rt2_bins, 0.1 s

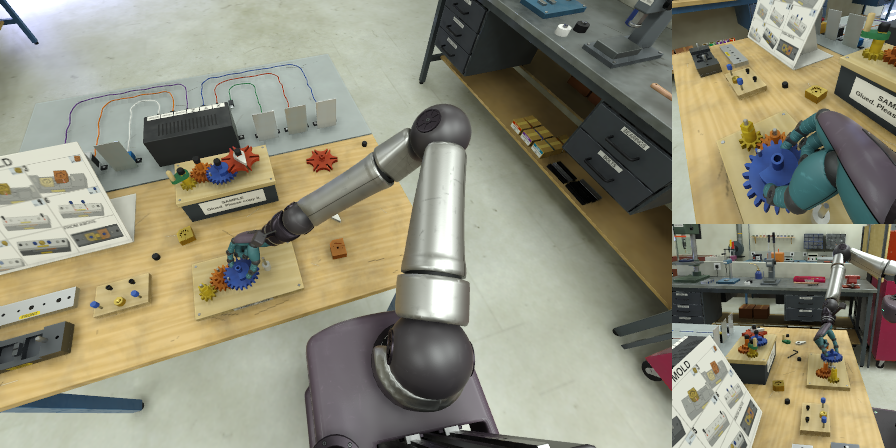R 377 336 95, -46 40 -79, 66 75 0, 29, tips 16 16 125, 15 75 125, 6 45 63, -10 43 56, -22 42 51. Base. Camera 11 142 836, 53 -9 -85, -17 -99 0

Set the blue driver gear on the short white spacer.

0 128 128 126 128 128 128 218 128 128 128 128 128 128 128 128 128 128 128 128 128 128 128 128 128 128
